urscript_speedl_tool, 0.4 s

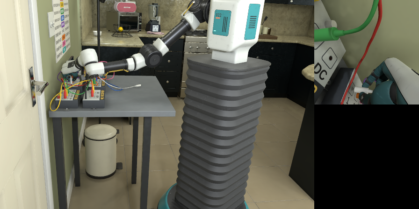R -430 414 1451, -10 73 68, -99 -7 -7, 1, tips 15 36 124, 16 58 126, 7 45 63, -10 43 56, -22 42 50. Base. Camera 1338, 2 34 94, 100 -6 0

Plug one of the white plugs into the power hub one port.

speedl(in_tool([0.006, -0.002, 0.007, 0.00, 0.00, 0.00]), a=5)
rq_move(255)
set_thumb([0.001, 0.020, -0.007])
set_index([0.004, -0.022, -0.009])
set_middle([0.000, 0.000, 0.000])
set_ring([0.000, 0.000, 0.000])
set_little([0.000, 0.000, 0.000])
set_base([0.000, 0.000, 0.000])
